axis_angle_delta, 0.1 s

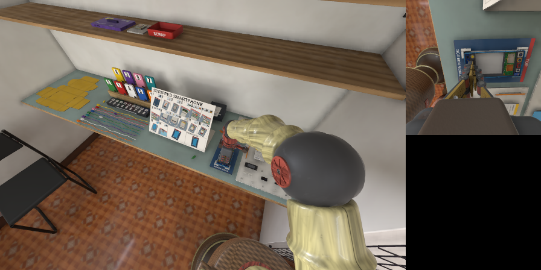R 455 336 849, 1 1 -100, 99 17 1, 0. Camera 40 234 1613, 52 31 -79, 52 -86 0

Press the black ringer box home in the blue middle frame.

position: -0.3 -0.1 0.0; rotation: -0.12 0.14 -0.98 0.3
